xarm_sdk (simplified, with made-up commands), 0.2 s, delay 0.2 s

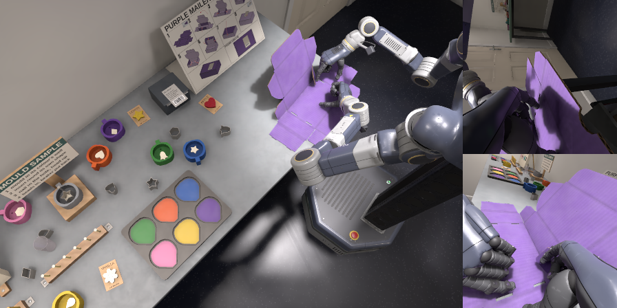R 438 -92 38, -17 27 -95, 66 75 10, 51, tips 15 2 124, 15 91 126, 6 44 74, -10 40 66, -22 39 60. L 391 -34 14, 72 3 -69, -5 100 -1, 51, tips 14 -2 124, 15 -93 126, 6 -43 75, -10 -41 66, -21 -39 60. Base. Camera 224 815 1183, 25 -32 -92, -78 -62 1
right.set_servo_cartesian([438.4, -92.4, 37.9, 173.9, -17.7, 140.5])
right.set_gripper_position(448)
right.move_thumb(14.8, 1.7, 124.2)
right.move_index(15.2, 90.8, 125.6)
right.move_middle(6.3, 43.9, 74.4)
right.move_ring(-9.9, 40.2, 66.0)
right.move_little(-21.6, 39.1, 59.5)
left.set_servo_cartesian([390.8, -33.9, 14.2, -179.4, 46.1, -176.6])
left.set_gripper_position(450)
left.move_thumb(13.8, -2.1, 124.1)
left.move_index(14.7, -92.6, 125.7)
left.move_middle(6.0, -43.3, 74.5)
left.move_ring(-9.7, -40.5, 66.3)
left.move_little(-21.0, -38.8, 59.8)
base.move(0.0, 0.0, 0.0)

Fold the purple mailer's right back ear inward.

right.set_servo_cartesian([457.6, -75.0, 23.4, 173.9, -17.7, 140.5])
right.set_gripper_position(452)
right.move_thumb(14.4, 2.2, 124.6)
right.move_index(16.2, 91.9, 124.6)
right.move_middle(6.3, 44.0, 74.4)
right.move_ring(-9.9, 40.3, 65.8)
right.move_little(-21.4, 39.3, 59.1)
left.set_servo_cartesian([391.6, -33.7, 5.2, -177.4, 45.0, -174.9])
left.set_gripper_position(317)
left.move_thumb(34.8, -8.1, 124.1)
left.move_index(15.8, -91.1, 125.5)
left.move_middle(6.0, -43.3, 74.6)
left.move_ring(-9.7, -40.6, 66.3)
left.move_little(-20.8, -38.7, 59.8)
base.move(-0.1, 0.0, 0.0)
